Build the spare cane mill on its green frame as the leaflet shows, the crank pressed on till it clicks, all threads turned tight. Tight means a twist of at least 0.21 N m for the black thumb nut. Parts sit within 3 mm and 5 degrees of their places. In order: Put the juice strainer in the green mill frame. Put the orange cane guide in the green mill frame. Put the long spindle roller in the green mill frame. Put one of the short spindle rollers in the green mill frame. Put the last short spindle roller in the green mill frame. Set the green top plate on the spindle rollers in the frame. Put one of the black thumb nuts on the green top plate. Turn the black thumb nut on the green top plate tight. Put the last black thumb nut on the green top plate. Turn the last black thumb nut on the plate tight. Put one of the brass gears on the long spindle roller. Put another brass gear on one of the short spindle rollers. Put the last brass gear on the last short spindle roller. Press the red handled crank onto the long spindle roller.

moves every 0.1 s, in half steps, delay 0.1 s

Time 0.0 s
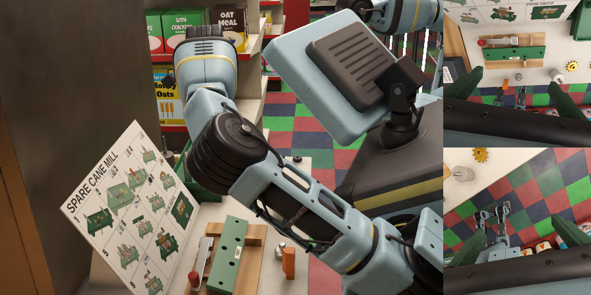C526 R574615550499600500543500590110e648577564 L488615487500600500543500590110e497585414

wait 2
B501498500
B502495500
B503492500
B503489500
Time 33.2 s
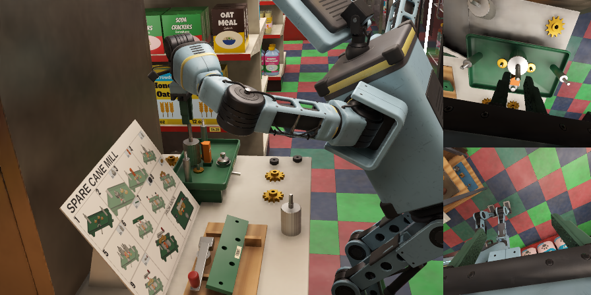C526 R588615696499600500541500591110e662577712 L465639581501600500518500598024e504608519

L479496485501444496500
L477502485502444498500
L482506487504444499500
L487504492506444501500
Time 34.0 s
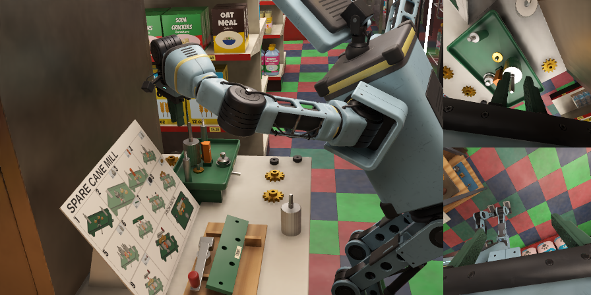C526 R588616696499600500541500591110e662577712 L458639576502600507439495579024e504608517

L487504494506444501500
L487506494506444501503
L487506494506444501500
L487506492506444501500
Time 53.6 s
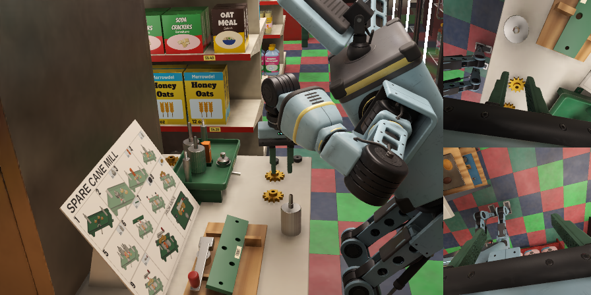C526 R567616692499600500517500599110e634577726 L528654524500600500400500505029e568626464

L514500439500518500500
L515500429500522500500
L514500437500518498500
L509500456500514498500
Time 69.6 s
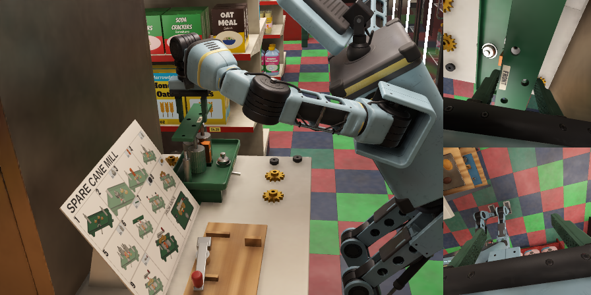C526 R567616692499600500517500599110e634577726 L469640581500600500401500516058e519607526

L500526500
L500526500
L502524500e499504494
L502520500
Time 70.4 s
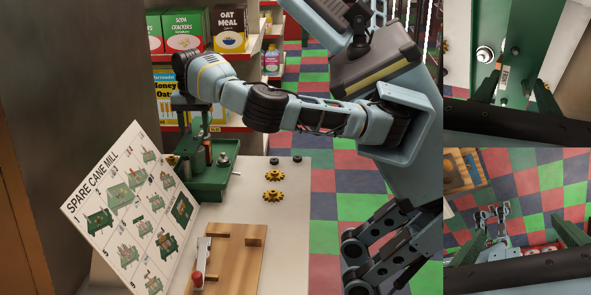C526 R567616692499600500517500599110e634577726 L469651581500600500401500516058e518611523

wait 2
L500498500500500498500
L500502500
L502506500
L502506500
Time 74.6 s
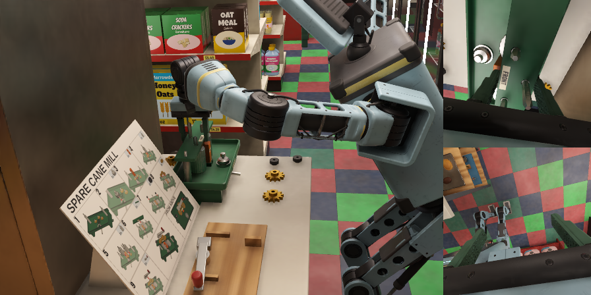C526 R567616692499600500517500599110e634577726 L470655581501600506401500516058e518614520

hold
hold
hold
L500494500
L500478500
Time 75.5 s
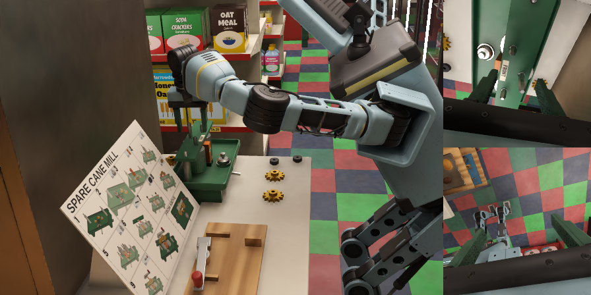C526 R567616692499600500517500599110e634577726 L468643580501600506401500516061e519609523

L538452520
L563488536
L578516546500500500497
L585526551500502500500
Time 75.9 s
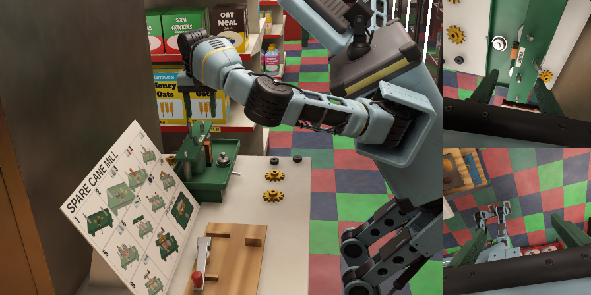C526 R567616692499600500517500599110e634577726 L478638585501600506401500516058e520606523

L588526552e502496498
L588526552500502498500
L585526549500502498497
L589530546
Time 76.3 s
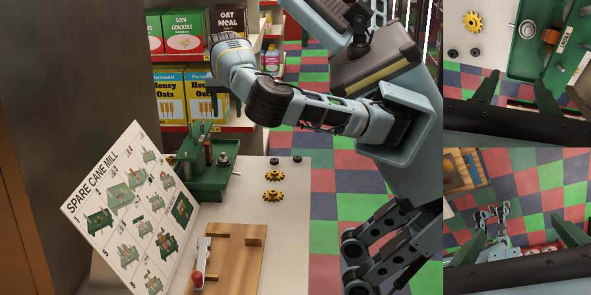C526 R567615692499600500517500599110e634577726 L497643596501600505402500517055e521606522

L589534536
L588542518
L589548502502498500495e502506486
L588552494502496500500e503504483
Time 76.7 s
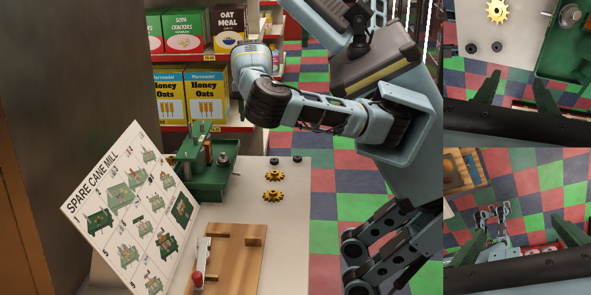C526 R567616692499600500517500599110e634577726 L516652602501600505402500518050e520607523

L588554492
L584560492498504498500
L580562493496512499500
L574562492494516501500
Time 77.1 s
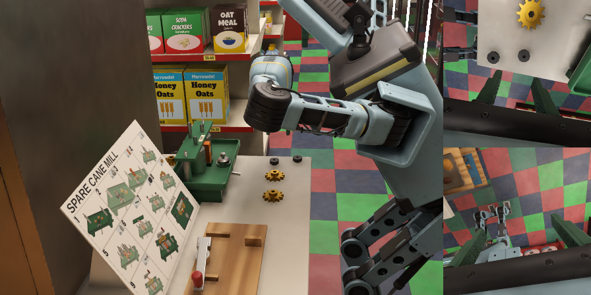C526 R567615692499600500517500599110e634577726 L535664600501600504402500518050e519609521

L562554494494514501500
L546540496496512501500
L528524497498508500500
L514512498
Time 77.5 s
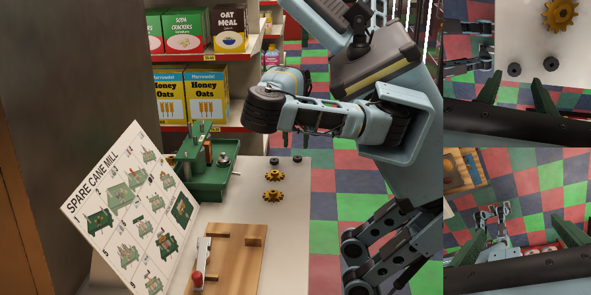C526 R567615692499600500517500599110e634577726 L547675599500600501404499528050e517613527

hold
hold
L498514502e498502502
L499528504e497508509
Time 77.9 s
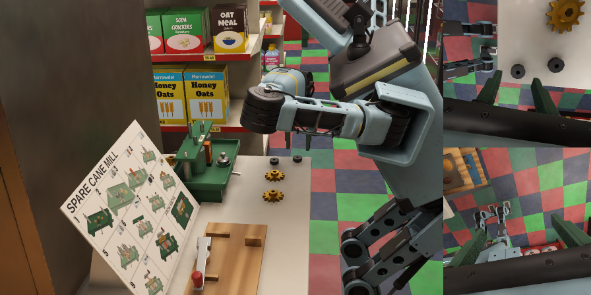C526 R567615692499600500517500599110e634577726 L548677599500600501404500529050e517614528

L499536504
L498538502
L498534502
L500526500
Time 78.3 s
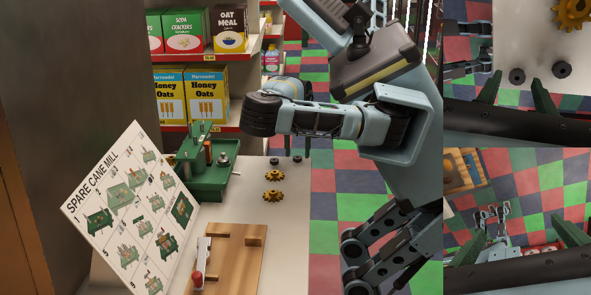C526 R567615692499600500517500599110e634577726 L547684599500600500404500529050e516617530

L500514500
L500506500500500498500
L500500500
L500498500500500500460
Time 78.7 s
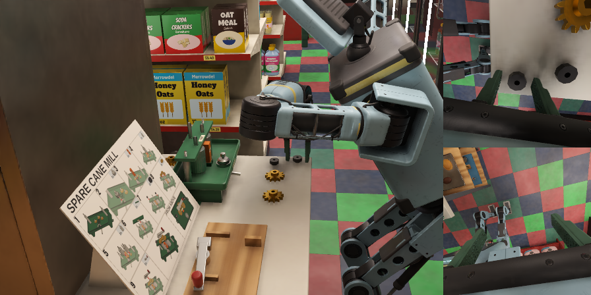C526 R567615692499600500517500599110e634577726 L547686599501600500404500529050e515619530

L500500500500500500460
L500500500500500500460
L500500500500500500468
hold
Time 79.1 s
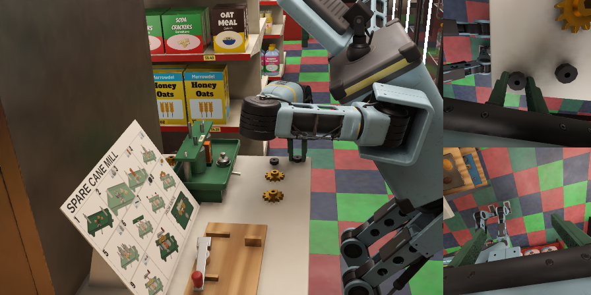C526 R567616692499600500517500599110e634577726 L547686599500600500404500529029e515619530

hold
L498482498
L491462495
L473450486
L455446473
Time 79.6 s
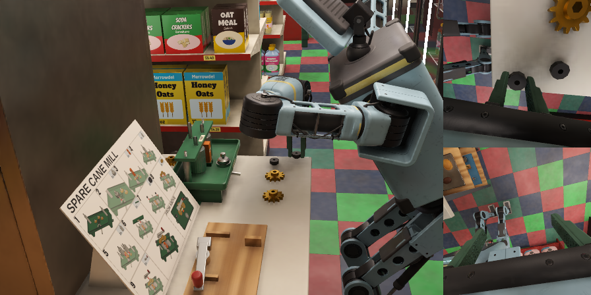C526 R567616692499600500517500599110e634577726 L546681599500600500404500529029e516617529

L437448462e522480438
L425452453e527480431
L419456450e526494435
L417460449e525500441
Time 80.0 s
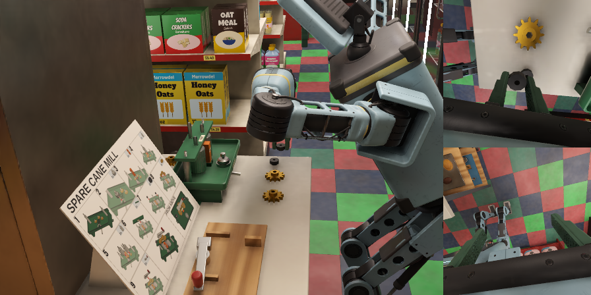C526 R567616692499600500517500599110e634577726 L531670590501600501404501529029e520613515

L414460447
L414462447
L414462447498500502500
L415464449
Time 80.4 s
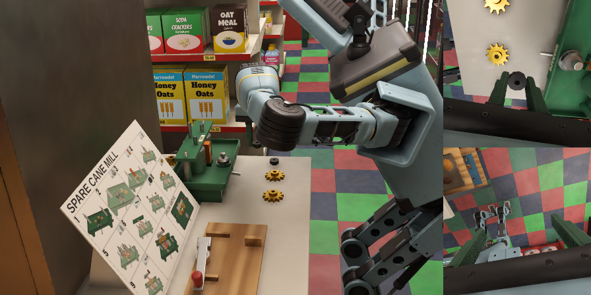C526 R567616692499600500517500599110e634577726 L513661579501600501404501529029e525613504

L415462449
L414462447
L417462449e506488497
L417464449
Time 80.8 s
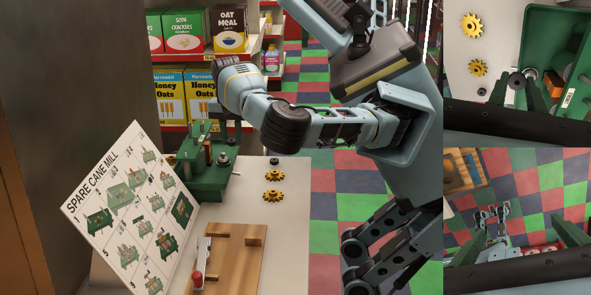C526 R567616692499600500517500599110e634577726 L494653568501600501404500529029e528613500

L415464449
L413468449
L415476451
L422486454
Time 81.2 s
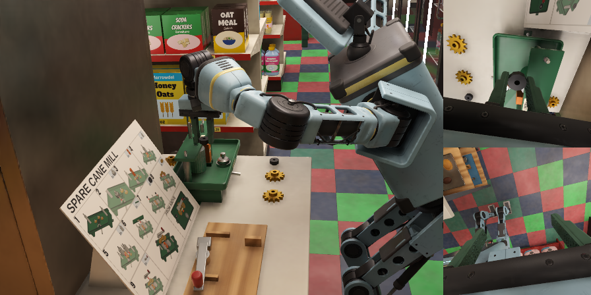C526 R567615692499600500517500599110e634577726 L474645555501600501404501529029e526611503

L439500463
L460508476
L478508489
hold
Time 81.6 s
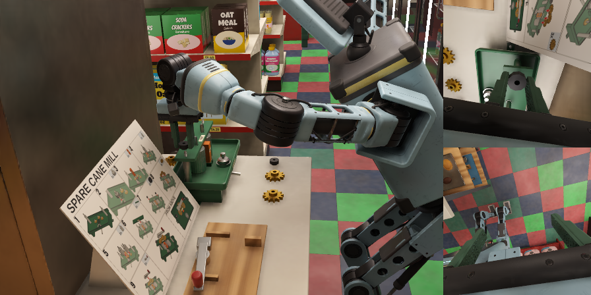C526 R567616692499600500517500599110e634577726 L464645549500600501404500529029e525612506

hold
L500500500
L500500500
L503502504
L503504508
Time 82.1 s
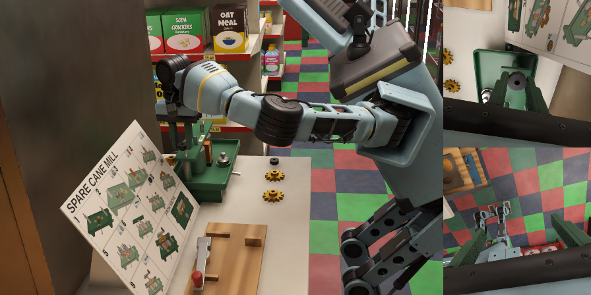C526 R567615692499600500517500599110e634577726 L464646550500600500404500529029e524612507

L504506510500500498500
L504506512
L504506510
L503506508
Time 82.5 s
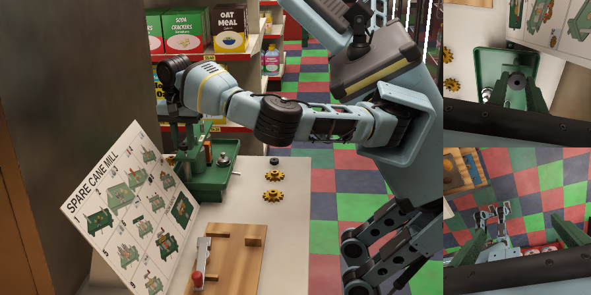C526 R567616692499600500517500599110e634577726 L464647551501600500404501529029e524612507

L501510504
L500512500
L500512500
L500512500
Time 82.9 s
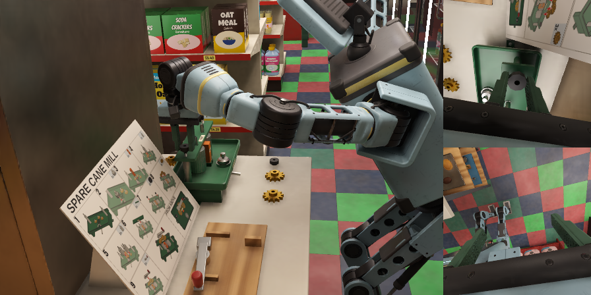C526 R567616692499600500517500599110e634577726 L465649552501600500404501529029e524613507

L500512500
L500508500
L500504500
hold
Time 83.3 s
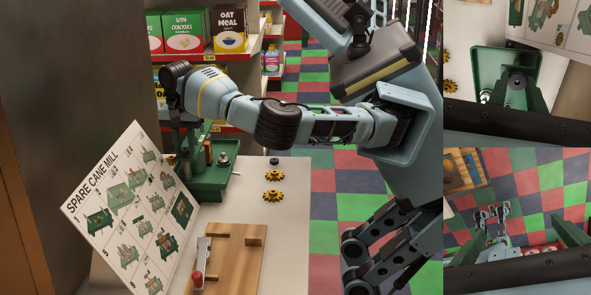C526 R567615692499600500517500599110e634577726 L465651552501600500404501529029e524614507

hold
L500504500500538498500e500496502
L500504500500576498500
L500504500500590500500
L500504500502590500500
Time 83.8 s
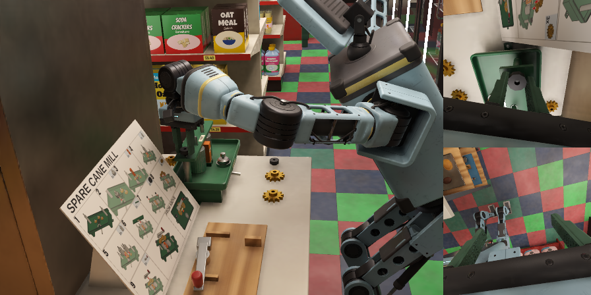C526 R567615692499600500517500599110e634577726 L465651552501600500416501554029e524614507

L500504500502590498500
L500504500502590498500
L500504500502592500500
L500504500502590498500e500502500
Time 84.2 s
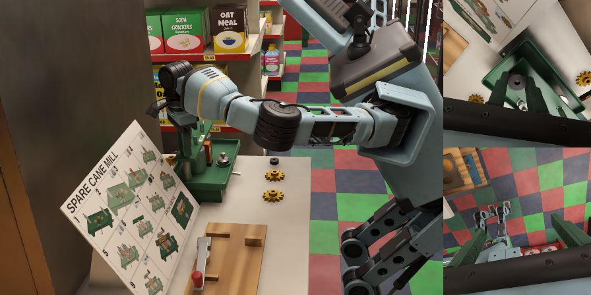C526 R567616692499600500517500599110e634577726 L465651552501600500467500594029e523615507

L500504500502590498500
L500504502502584500510
L500504502502554498508
L500502500502520498500
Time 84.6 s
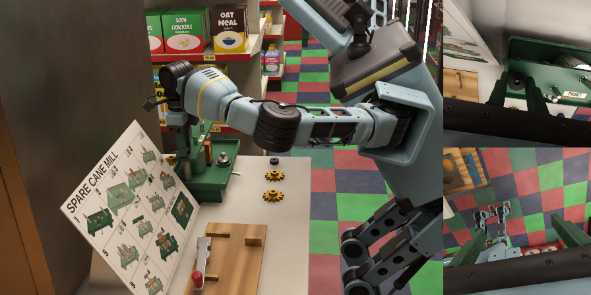C526 R567615692499600500517500599110e634577726 L465651552500600500530500595033e523616507

L500498500500504500500
L500498500500494500500
L500500500500456500500
L500500500500414500500
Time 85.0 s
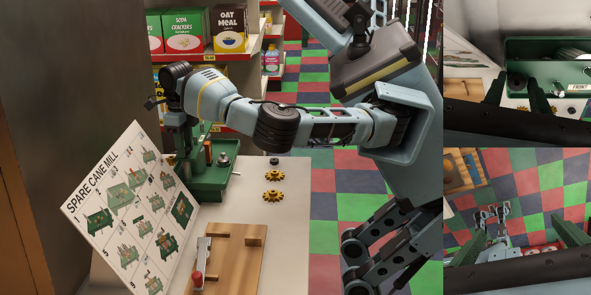C526 R567615692499600500517500599110e634577726 L465651552501600500537500593037e523616507

L500500500498394500500e506492497
L500500500498394500500
L500500500498394500500
L500500500500392500500
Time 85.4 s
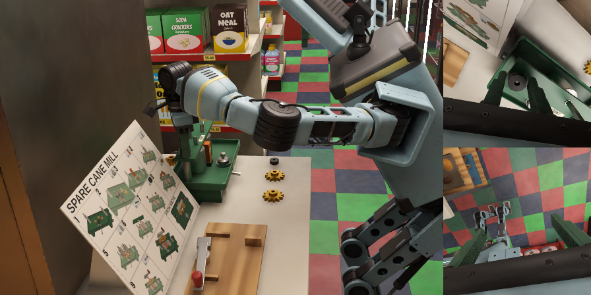C526 R567616692499600500517500599110e634577726 L465651552501600500468501595037e523615507

L500500500500390502500
L500500500498392500500e504490499
L500500500498394500500
L500498500498392500500
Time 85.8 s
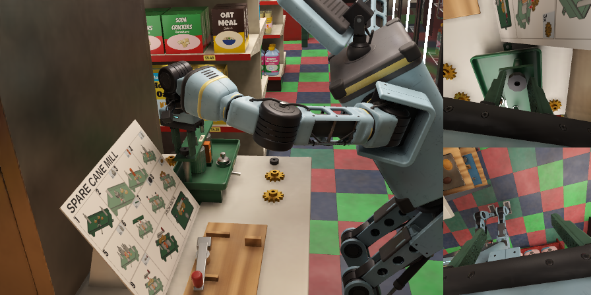C526 R567616692499600500517500599110e634577726 L465651552501600500409501542037e524614507

L500500500498392500500
L500500500498392500500
L500500500498392500500e504490499
L500500500500390502500
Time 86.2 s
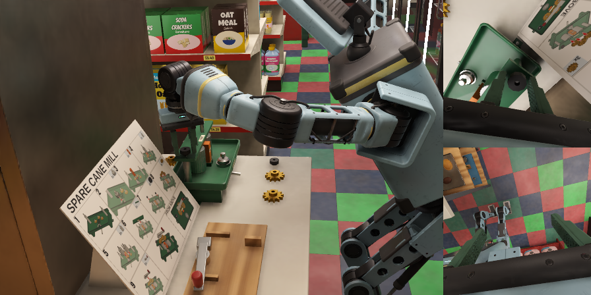C526 R567615692499600500517500599110e634577726 L465651552501600500407501464037e524613507

L500500500498392502500
L500502500498392500500
L500500502500392500500
L500500500500392500500e504490499
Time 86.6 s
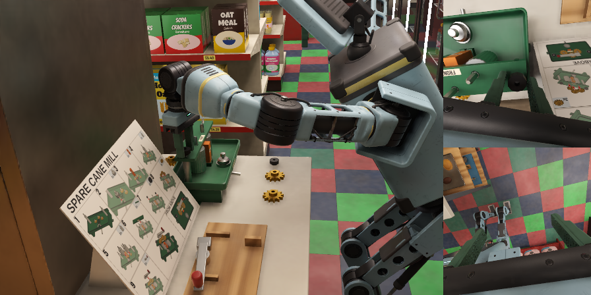C526 R567616692499600500517500599110e634577726 L465651552501600500462500407037e524611507

L500500498498392500500
L500498500498392500500
L500500502498394500500
L500500500498392500500
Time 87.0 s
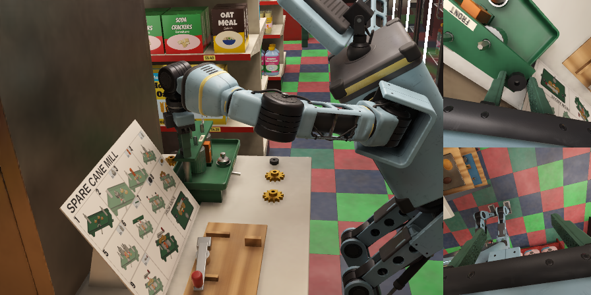C526 R567615692499600500517500599110e634577726 L465651552501600500540500409037e525610507

L500500500498392500500e504488501
L500500500500392500500
L500500500500392500500
L500500498498394500500
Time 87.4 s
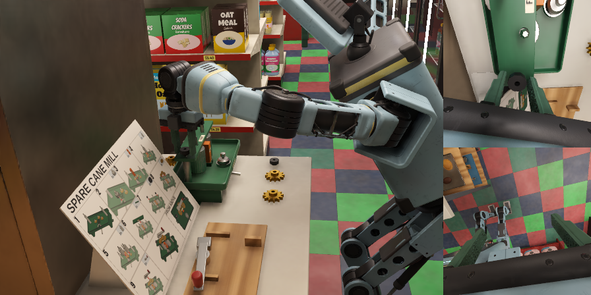C526 R567615692499600500517500599110e634577726 L465651553501600500594499466037e525608507

L500500498498392500500e503486504
L500500500498400500500
L500500502500436500500
L500500500500478500500
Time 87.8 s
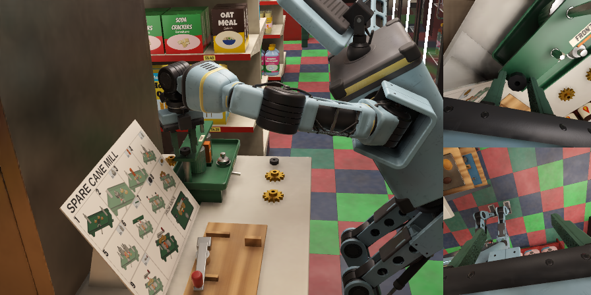C526 R567616692499600500517500599110e634577726 L465651552501600500588499548037e526605508

hold
L500500500500500500486
hold
hold
